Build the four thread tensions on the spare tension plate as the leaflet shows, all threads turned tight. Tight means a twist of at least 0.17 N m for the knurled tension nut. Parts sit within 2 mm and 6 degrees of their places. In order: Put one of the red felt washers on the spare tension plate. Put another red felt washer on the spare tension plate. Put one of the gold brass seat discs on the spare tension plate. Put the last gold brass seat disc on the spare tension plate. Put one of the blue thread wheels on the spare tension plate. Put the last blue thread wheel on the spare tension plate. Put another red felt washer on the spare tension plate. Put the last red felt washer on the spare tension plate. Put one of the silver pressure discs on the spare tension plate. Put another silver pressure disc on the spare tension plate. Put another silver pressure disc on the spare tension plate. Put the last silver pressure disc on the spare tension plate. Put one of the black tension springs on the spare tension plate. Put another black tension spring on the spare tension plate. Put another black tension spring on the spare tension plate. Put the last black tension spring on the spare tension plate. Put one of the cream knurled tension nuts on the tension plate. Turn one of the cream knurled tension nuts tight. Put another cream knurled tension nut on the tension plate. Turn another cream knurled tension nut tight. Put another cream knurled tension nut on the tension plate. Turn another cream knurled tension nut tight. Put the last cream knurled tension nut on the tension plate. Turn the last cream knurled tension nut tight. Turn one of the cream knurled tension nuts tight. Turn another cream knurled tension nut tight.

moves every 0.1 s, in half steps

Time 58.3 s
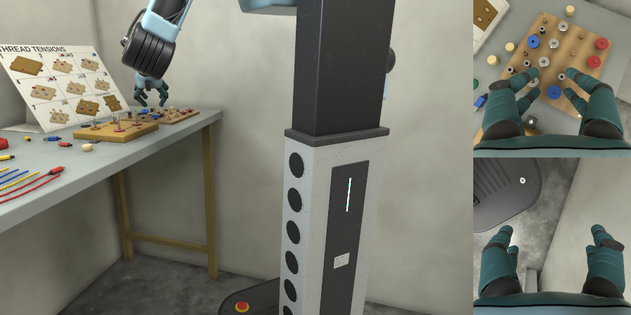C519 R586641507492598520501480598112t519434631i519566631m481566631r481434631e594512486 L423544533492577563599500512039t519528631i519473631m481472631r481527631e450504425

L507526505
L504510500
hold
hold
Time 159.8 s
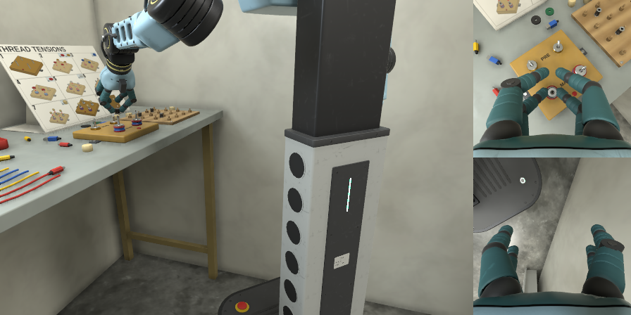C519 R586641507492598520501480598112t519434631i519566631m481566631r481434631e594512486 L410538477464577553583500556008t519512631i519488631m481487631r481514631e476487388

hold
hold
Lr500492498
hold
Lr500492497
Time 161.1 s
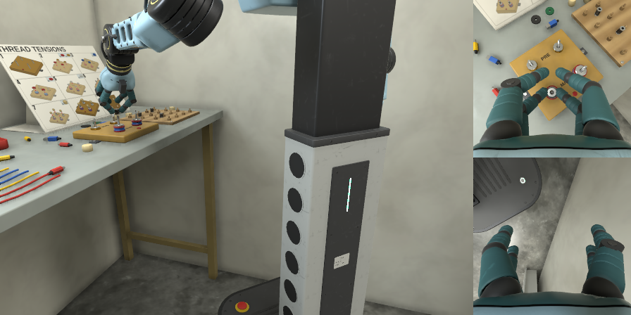C519 R586641507492598520501480598112t519434631i519566631m481566631r481434631e594512486 L410539477464577553583500556008t519512631i519488631m481487631r481513631e476487388

L499508502
L502510501m500508497r500492497
L502512501
L502514501
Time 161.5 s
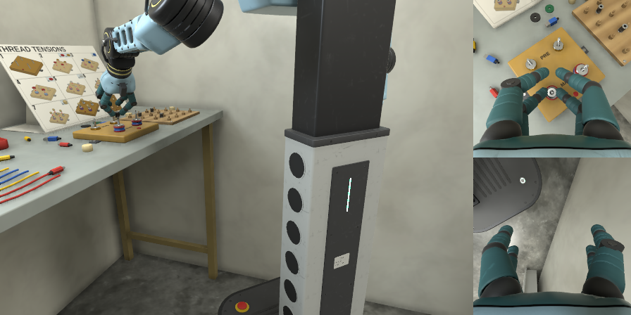C519 R586641507492598520501480598112t519434631i519566631m481566631r481434631e594512486 L410541477464577553583500556008t519512631i519488631m481487631r481513631e476488388

L500516500
L500516500
L500516500m500509497
L502512501
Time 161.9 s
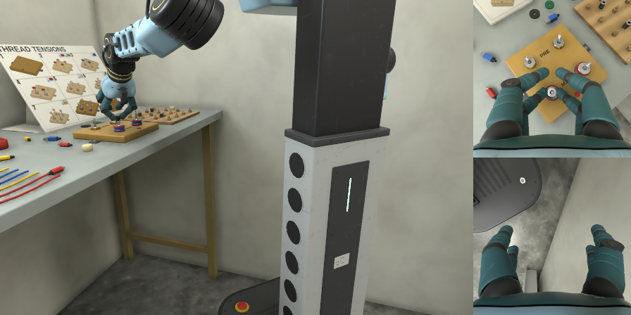C519 R586641507492598520501480598112t519434631i519566631m481566631r481434631e594512486 L410544477464577553583500556008t519512631i519488631m481487631r481513631e476488389

L502512501
L500510500
L500508500r500491497
hold
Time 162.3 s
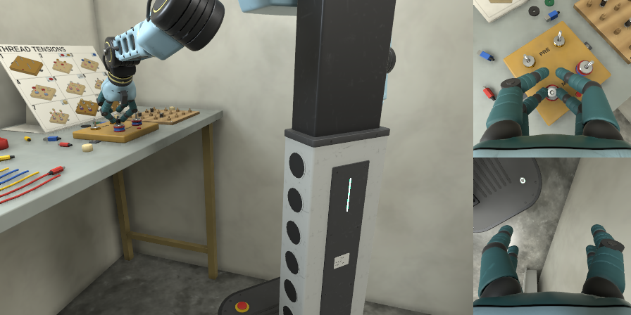C519 R586641507492598520501480598112t519434631i519566631m481566631r481434631e594512486 L410546477464577553583500556008t519512631i519488631m481487631r481513631e476489389

hold
Lr500491497
hold
Lt500502500i500498500m500508496r500492497
Lt500507500i500493500m500501497r500499498
L500498500i500493500m500500497r500500498
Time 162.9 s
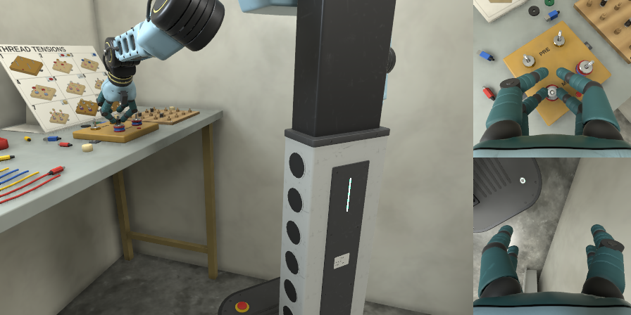C519 R586641507492598520501480598112t519434631i519566631m481566631r481434631e594512486 L410546477464577553583500556013t519515631i519486631m481487631r481513631e476489389

L500496500m500499498r500501498
Lm500498499r500501499
L502482501m500497500r500502499
L502464501m500496501r500502500
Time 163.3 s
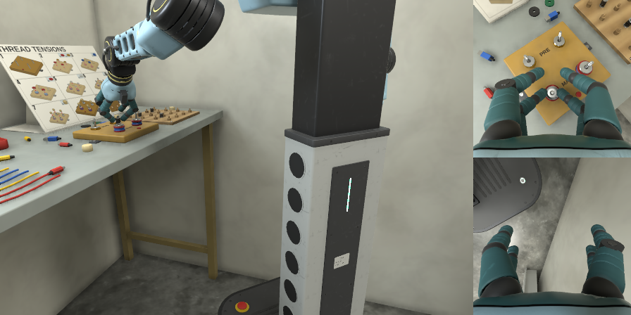C519 R586641507492598520501480598112t519434631i519566631m481566631r481434631e594512486 L410545477464577553583500556022t519519631i519481631m481485629r481515629e476489389

L507448520m500496502r500504501
L514442551500502500500e479516515
L521448588500506500500e461536538
L529464617500512500500e446550560
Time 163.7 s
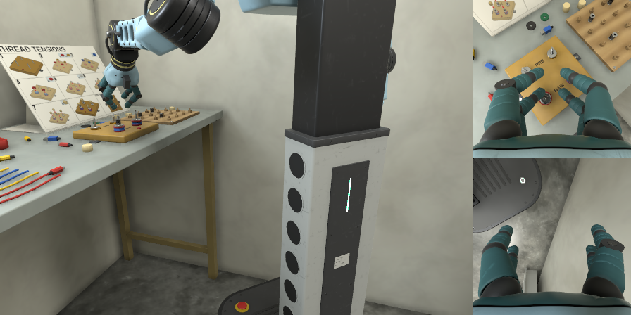C519 R586641507492598521501480598112t519434631i519566631m481566631r481434631e594512486 L412536484465577554584500555022t519519631i519481631m481481631r481519630e473491391

L533480635500516500500r500501501e436558580
L536492643500520500500e435556593
L537502641500522500500e439550601
L537508641503524499500e446542605
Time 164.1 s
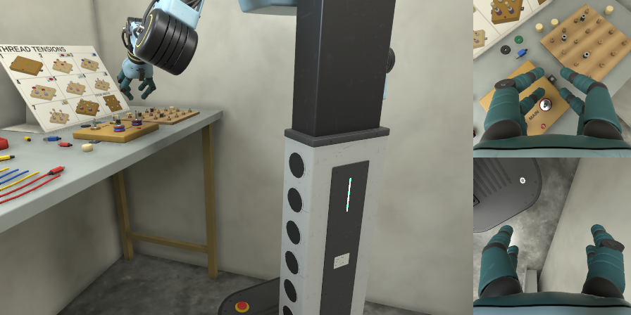C519 R586641507492598520501480598112t519434631i519566631m481566631r481434631e593512486 L418534508471577557589501545022t519519631i519481631m481481631r481520631e463501407

L538518638503524499500e456534607
L538528633501522498500e466528607
L534538616500520500500
L526548596502518501500
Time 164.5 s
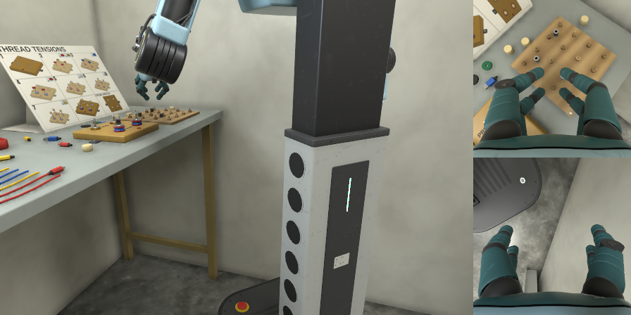C519 R586641507492598520501480598112t519434631i519566631m481566631r481434631e594512486 L424538532478577560594500534022t519519631i519481631m481481631r481520631e456507426

L519550566502514501500
L512548539503510499500
L509536516
L505520504
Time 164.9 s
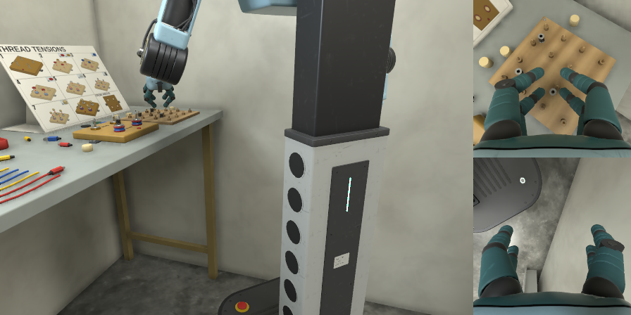C519 R586641507492598520501480598112t519434631i519566631m481566631r481434631e594512486 L426546541482577562596500527022t519519631i519481631m481481631r481520631e456508434

hold
hold
hold
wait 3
L501500496
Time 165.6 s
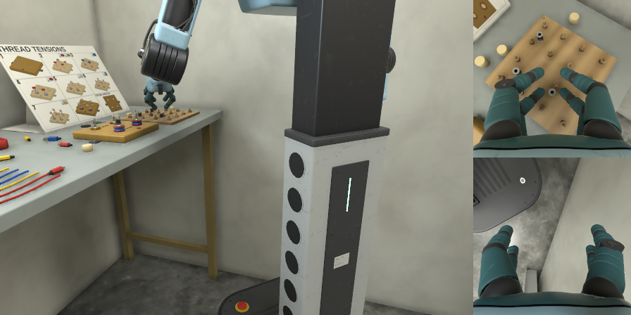C519 R586641507492598520501480598112t519434631i519566631m481566631r481434631e594512486 L427547541483577562596500527022t519519631i519481631m481481631r481520631e456508434

hold
hold
hold
L500512500
L500526500
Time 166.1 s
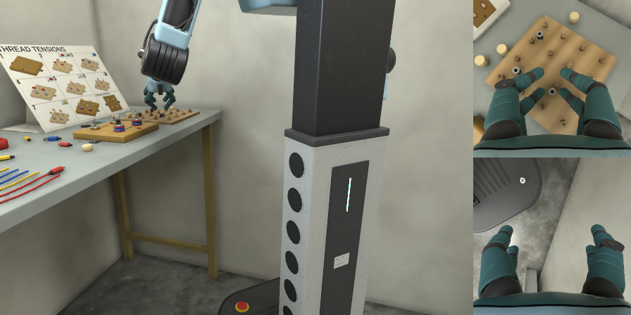C519 R586641507492598520501480598112t519434631i519566631m481566631r481434631e594512486 L427548541483577562596500527022t519519631i519481631m481481631r481520631e456508433

L501534498
L501530498
L501520496
hold
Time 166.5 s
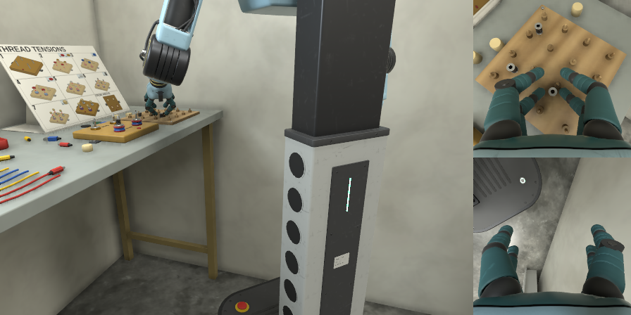C519 R586641507492598520501480598112t519434631i519566631m481566631r481434631e594512486 L426553541483577562596500527022t519519631i519481631m481481631r481520631e457508434

hold
hold
L502500501t500495500i500505500m500504500r500495500
L501500503
Lt500495500i500505500m500504500r500495500
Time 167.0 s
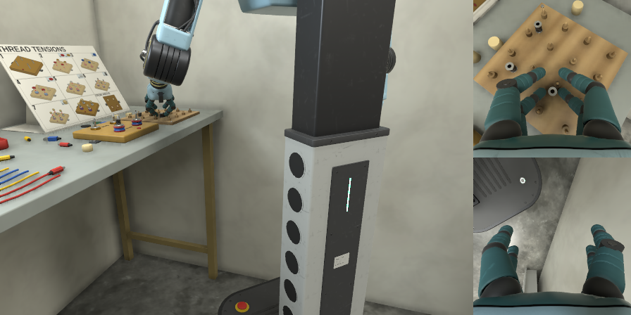C519 R586641507492598520501480598112t519434631i519566631m481566631r481434631e594512486 L426554541483577562596500527016t519516631i519484631m481483631r481517631e458508434

Lt500497500i500504500m500504500r500496500
Lt500497499i500505498m500505499r500495498
Lt500495498i500507497m500507497r500492497
hold
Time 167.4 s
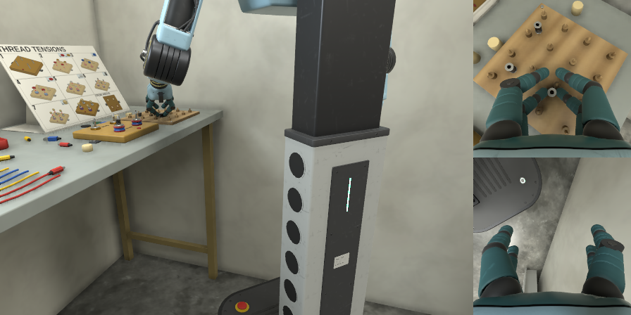C519 R586641507492598520501480598112t519434631i519566631m481566631r481434631e594512486 L427554541483577562596500527006t519511630i519489630m481486631r481514631e458508434

L501498498i500505499m500506498r500492497
L501492498t500499500
L501484498i500501500
L501468498m500506498
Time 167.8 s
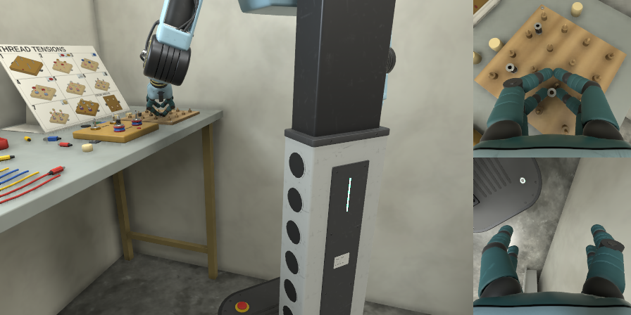C519 R586641507492598520501480598112t519434631i519566631m481566631r481434631e594512486 L427553541483577562596500527000t519509629i519493629m481486630r481513630e457508434

L500452494t500504502i500494503m500501501r500500501
L495428474500496500500e487492478
L491414447500490500500i500495502m500502501e490488455
L482418409500482500500m500503500
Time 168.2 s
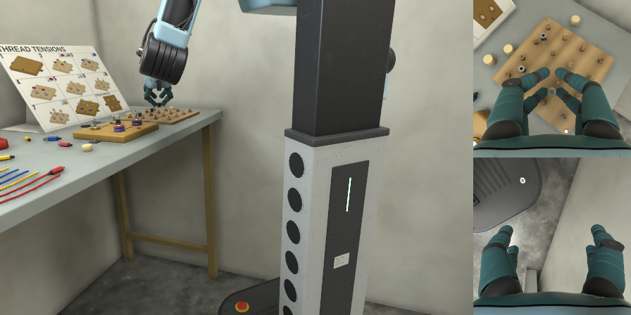C519 R586641507492598520501480598112t519434631i519566631m481566631r481434631e594512486 L426542538481577562596500529008t519512631i519489631m481486632r481514632e456507430

L476434376500476500500
L471458355500472500500m500503499r500498499
L471480351499470502500r500497499
L473500362499472502500
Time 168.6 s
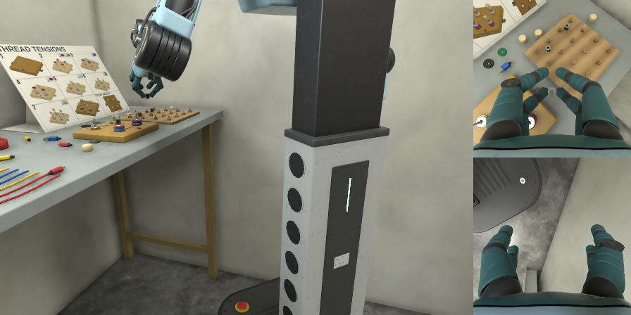C519 R586641507492598520501480598112t519434631i519566631m481566631r481434631e593512486 L421533515472576559590499544009t519513631i519487631m481487632r481514632e461503411

L475516383497474501500m500503498r500497499
L482528415497480501500r500496499
L488532444e531482465
L495524470e516488481
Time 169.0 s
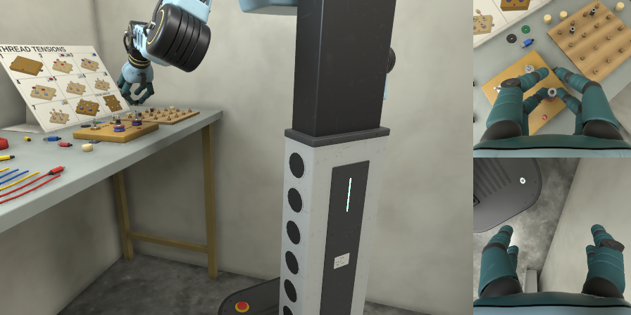C519 R586641507492598520501480598112t519434631i519566631m481566631r481434631e594512486 L417537498465576554584500554009t519513631i519487631m481487631r481514632e470498400

L499512487500496500500m500504499e506494491
Le503500499
L500502500r500496498
hold
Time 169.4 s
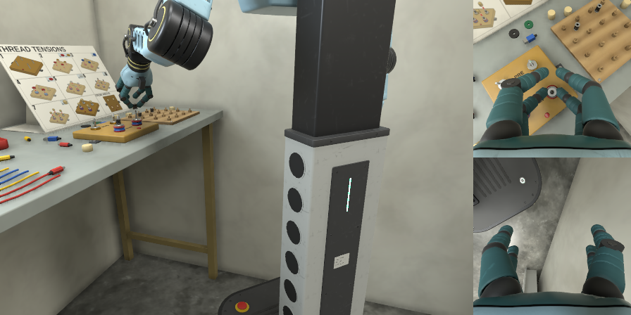C519 R586641507492598521501480598112t519434631i519566631m481566631r481434631e594512486 L417538496464576554583500556009t519513631i519487631m481487631r481514632e471498399

Lr500495498
Lm500505498
hold
hold
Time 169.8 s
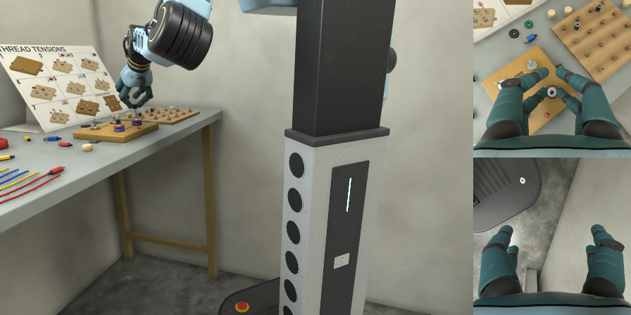C519 R586641507492598520501480598112t519434631i519566631m481566631r481434631e595512486 L417538496464576554583500556009t519513631i519487631m481487631r481513631e471498399

L501500503
hold
Lm500505498
Lr500495498
hold
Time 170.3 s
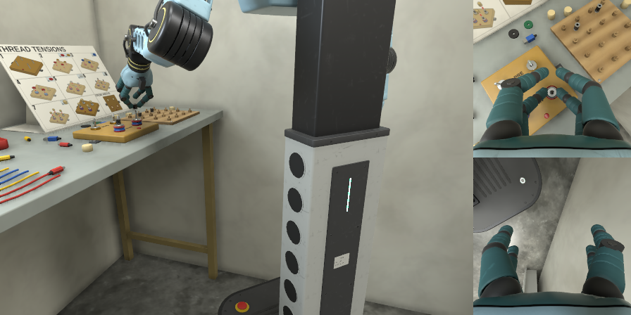C519 R586641507492598520501480598112t519434631i519566631m481566631r481434631e595512486 L417538497464576554583500556009t519513631i519487631m481487631r481513631e471498399

hold
Lm500506498r500494498
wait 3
L500502500
L500506500
L500508500
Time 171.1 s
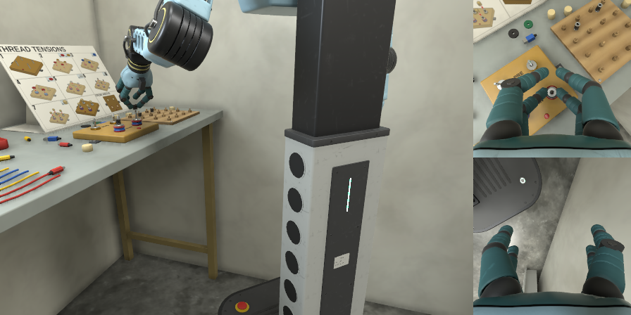C519 R586641507492598520501480598112t519434631i519566631m481566631r481434631e595512486 L417539497464577554583500556009t519513631i519487631m481487631r481513631e471498399

L500510500m500507498
L502510501
L503512499
L503514499
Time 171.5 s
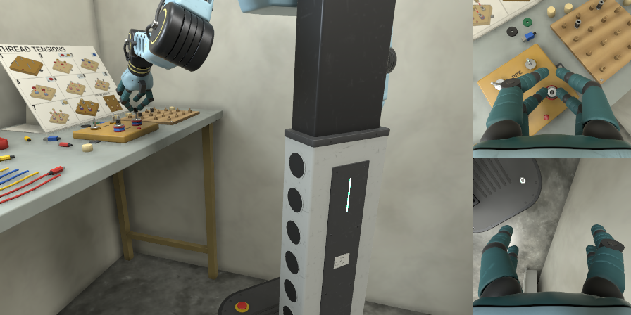C519 R586641507492598520501480598112t519434631i519566631m481566631r481434631e595512486 L417541497464576554583500556009t519513631i519487631m481487631r481513631e472498399

L501516498r500493499
L500516500
L500514500r500493498
L500512500
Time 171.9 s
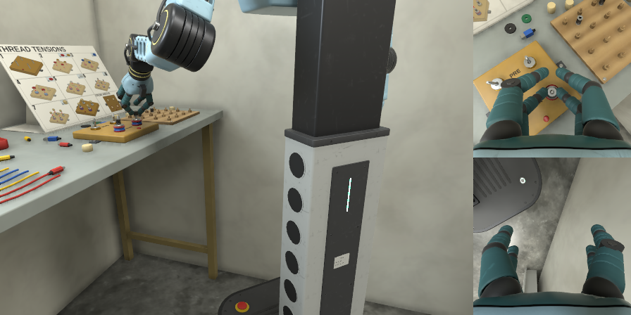C519 R586641507492598520501480598112t519434631i519566631m481566631r481434631e595512486 L417544496464576554583500556009t519513631i519487631m481487631r481513632e472499400

L500510500r500493497
L502510501
Lr500493497
hold
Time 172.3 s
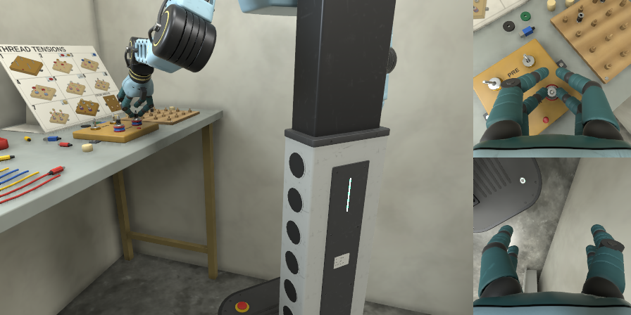C519 R586641507492598520501480598112t519434631i519566631m481566631r481434631e595512486 L417546497464576554583500556009t519513631i519487631m481487631r481513632e473499400

Lm500508497r500493497
hold
hold
Lt500507500i500493500m500500497r500501497
L500498500m500499497r500502497
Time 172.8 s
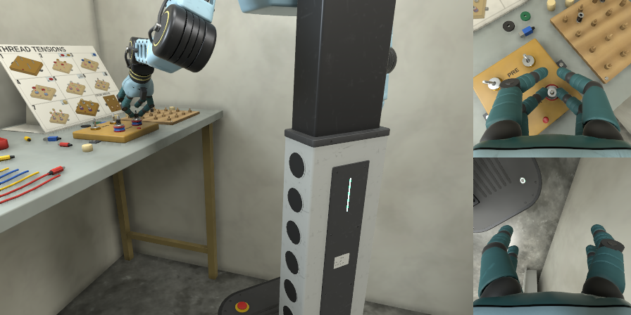C519 R586641507492598520501480598112t519434631i519566631m481566631r481434631e595512486 L417546497464576554583500556015t519516631i519485631m481486630r481514630e473499400

L500496500m500498498r500502498
L500492500m500497499r500503499
L501476498m500496501r500504501
L500458504500502500500m500496502r500504502
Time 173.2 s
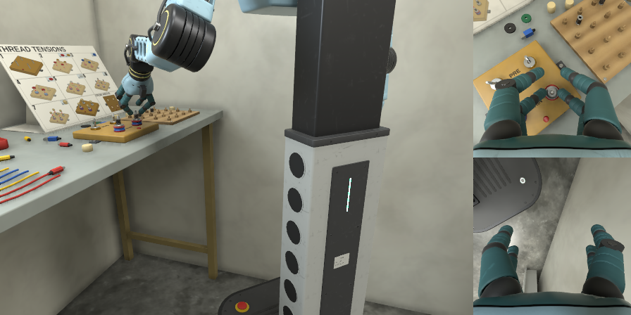C519 R586641507492598520501480598112t519434631i519566631m481566631r481434631e595512486 L417543496464576554583500556023t519520631i519481631m481483629r481517629e472499400

L493444529500506500500
L486440563500514500500m500498501e431510537
L476454598500528500500
L471472622500540500500
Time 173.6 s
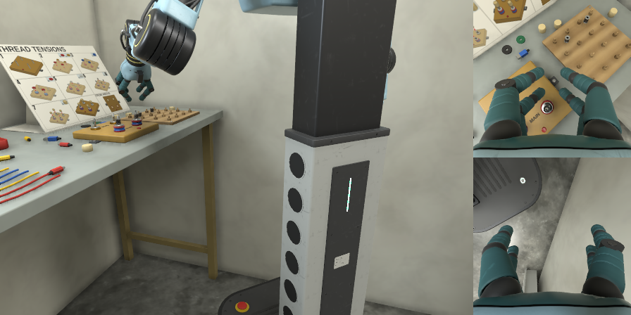C519 R586641507492598520501480598112t519434631i519566631m481566631r481434631e594512486 L414534508470577557589500546023t519520631i519481631m481481631r481520631e463500405

L468492636500552500500
L468504640500560500500
L469518634500562500500
L470530624502562501500
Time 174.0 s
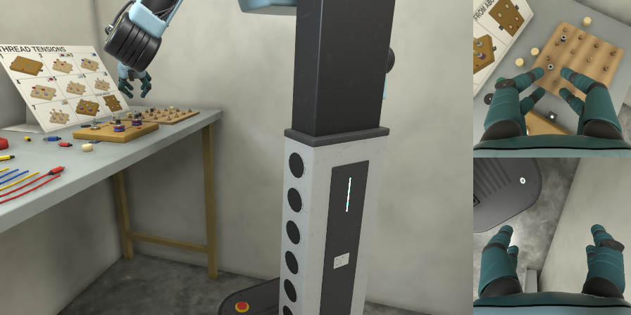C519 R586641507492598520501480598112t519434631i519566631m481566631r481434631e593512486 L409536533492577563599500513023t519520631i519480631m481481631r481520631e443499424

L475542602502556501500
L480550578502548501500
L489550549502534501500
L496544526502520501500
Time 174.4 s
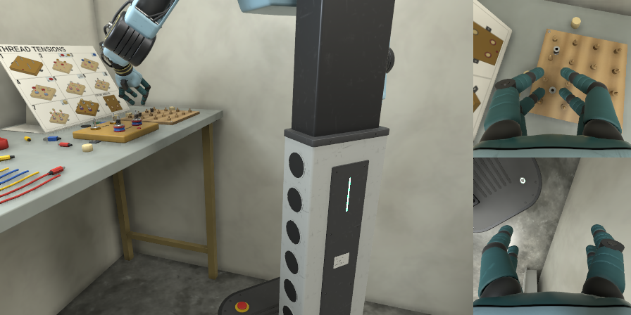C519 R586641507492598520501480598112t519434631i519566631m481566631r481434631e593512486 L406545546509577563599500486023t519520631i519480631m481481631r481520631e436497442

L501528509
hold
hold
hold
hold
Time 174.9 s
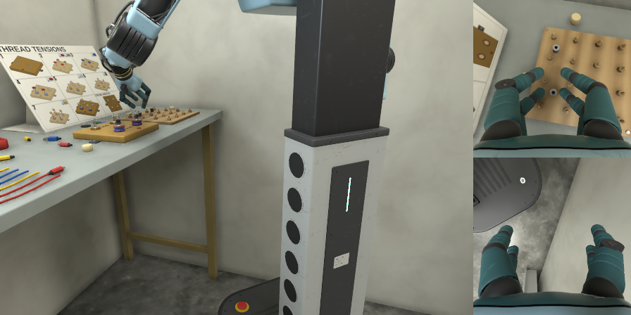C519 R586641507492598520501480598112t519434631i519566631m481566631r481434631e593512486 L406547547510577563599500484023t519520631i519480631m481481631r481520631e437497445

hold
hold
L503498497
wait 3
L505514498500508500500
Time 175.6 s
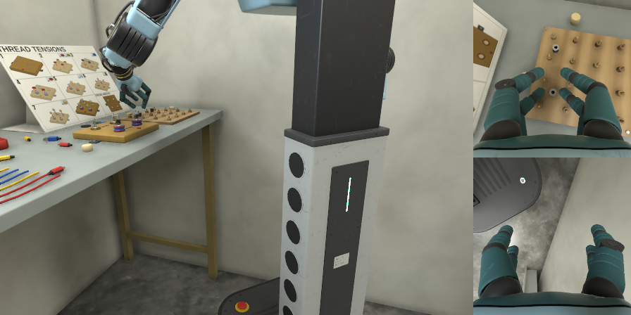C519 R586641507492598520501480598112t519434631i519566631m481566631r481434631e593512486 L406547547510577563599500484023t519520631i519480631m481481631r481520631e437497445

L505528498500514500500
L505534498500516500500
L503530499500512500500
L503518497
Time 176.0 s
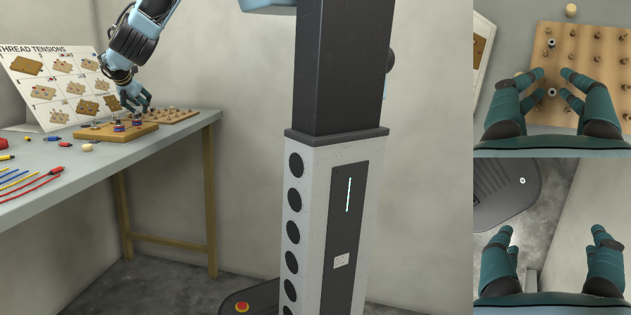C519 R586641507492598520501480598112t519434631i519566631m481566631r481434631e593512486 L407553547515577562597500476023t519520631i519480631m481481631r481520631e437497448

hold
hold
hold
hold
L500500500t500495500i500505500m500504500r500495500
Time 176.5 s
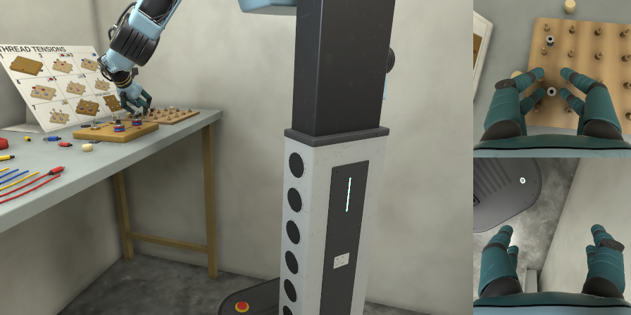C519 R586641507492598520501480598112t519434631i519566631m481566631r481434631e593512486 L407554547516577562597500475023t519520631i519481631m481481631r481519631e437497448

hold
Lt500495500i500505500m500504500
Lt500496500i500504500m500504500r500496500
Lt500496499i500505498m500505499r500495499
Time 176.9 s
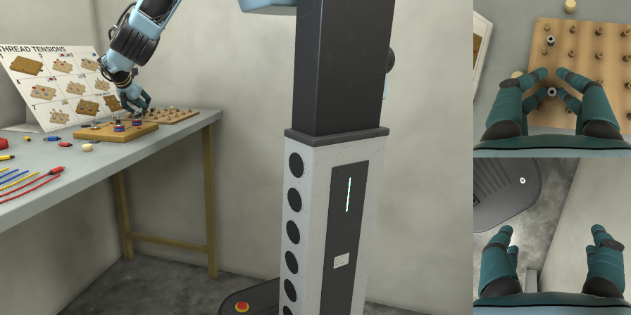C519 R586641507492598520501480598112t519434631i519566631m481566631r481434631e593512486 L407554547516577562597500475011t519513631i519486631m481485631r481514631e437497448

Lt500499500i500502500m500502500r500498500
Lm500502500
hold
L502492501r500498500
L502484501m500503500
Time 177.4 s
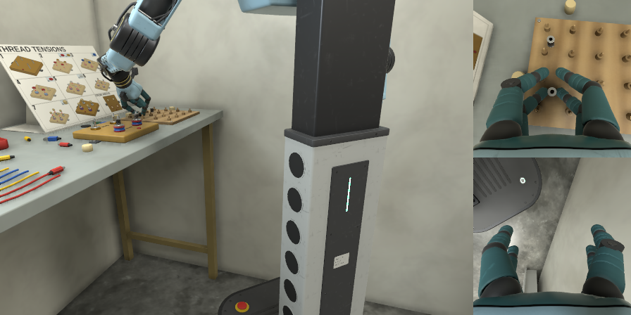C519 R586641507492598520501480598112t519434631i519566631m481566631r481434631e593512486 L407553547516577562597500475009t519513631i519488631m481486631r481514631e437497448

L503468499r500497500
L502454494
L496436477500496500500r500497499
L490424455500492500500m500503499
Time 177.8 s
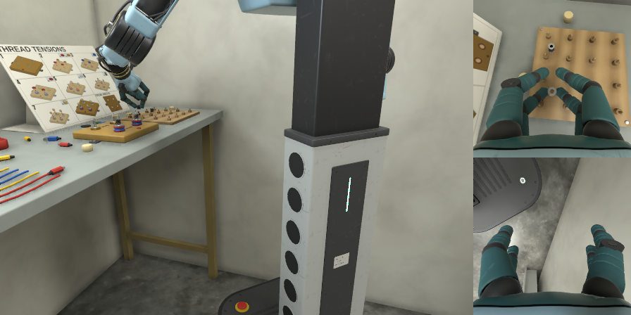C519 R586641507492598520501480598112t519434631i519566631m481566631r481434631e593512486 L406545545515577562597500477009t519513631i519488631m481486632r481514632e435496445

L483426418500480500500r500496499
L475438389501468498500r500496499
L470454368501456498500m500504499
L467468360501448498500m500504498r500496498
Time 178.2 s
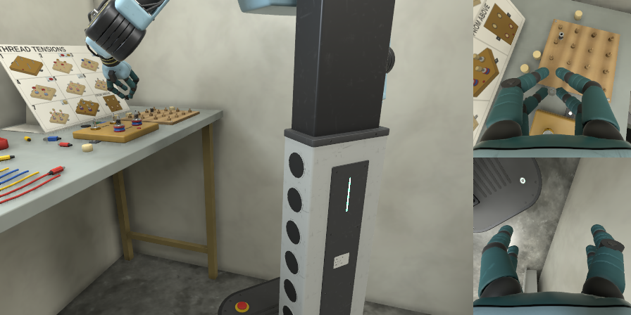C519 R586641507492598520501480598112t519434631i519566631m481566631r481434631e593512486 L401535526502577564600500497009t519513631i519488631m481486632r481513632e435493425

L466480358500442500500
L467490356500440500500
L466500358499440502500
L466510362499442502500m500504498
